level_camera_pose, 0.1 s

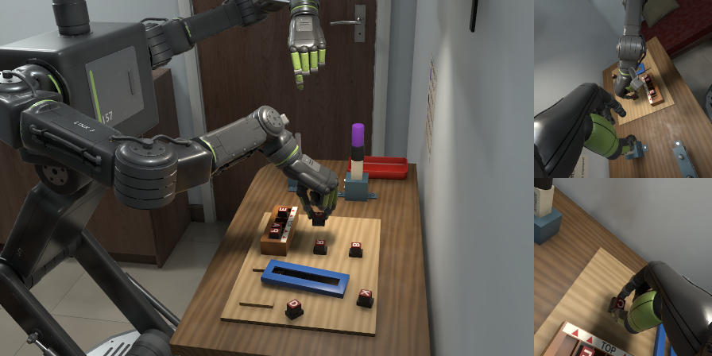R 78 565 964, 1 100 0, 98 -1 -20, 5, tips 15 31 124, 16 58 125, 6 44 67, -10 40 59, -21 40 54. L 54 342 1163, 0 100 1, 3 -1 100, 20, tips 15 -22 124, 15 -71 125, 7 -43 74, -10 -40 66, -21 -39 60. Base. Camera 625, -2 44 90, 100 5 0
R519641491501600500598499480005t500500500i500500500m500500500r500500500l500500500 L513585541500600501503499600020t500500500i500500500m500500500r500500500l500500500 B500500500

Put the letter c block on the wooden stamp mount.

R509634490500600499598500478000t504527490i505475488m500500498r500501498l500501498 Lr500500499l499500499
